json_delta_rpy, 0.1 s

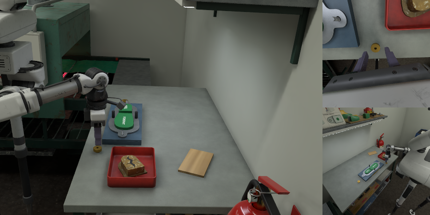R 531 -170 58, 0 1 -100, 19 -98 -1, 48. Base. Camera 686 -1203 607, 6 92 -38, 100 -4 5

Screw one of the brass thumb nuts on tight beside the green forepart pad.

{"arm": {"position": {"x": 0.0, "y": 1.1, "z": -6.8}}}
